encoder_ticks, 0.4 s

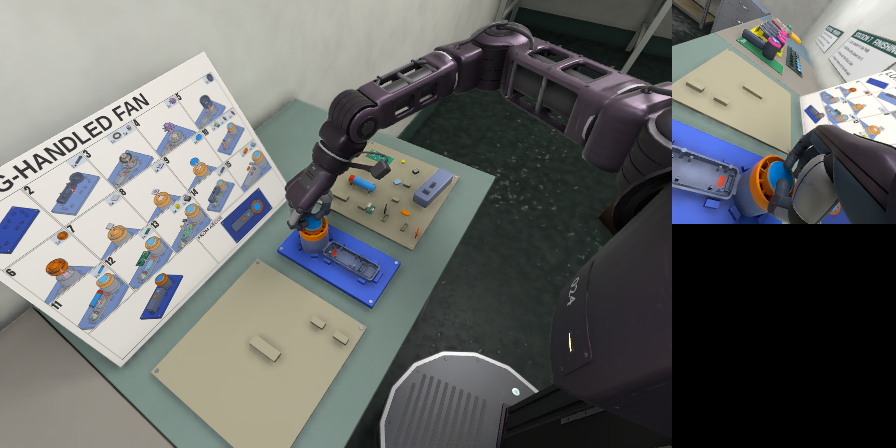R joints 80 51 -90 107 84 -47 -4, 487 -88 64, 2 1 -100, 49 87 2, 4, tips 14 27 88, 15 52 89, 5 36 62, -9 34 55, -18 33 50. Torso joints 599. Base. Camera 278 238 561, 27 -55 -79, -91 -42 -2
2963,2623,1023,3269,3008,1517,1997,4,14,27,88,15,52,89,5,36,62,-9,34,55,-18,33,50,599,0,0,2048

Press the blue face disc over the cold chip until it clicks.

2941,2622,1011,3259,2997,1529,1988,0,16,37,86,16,44,88,5,37,58,-9,34,52,-17,34,47,597,0,0,2048
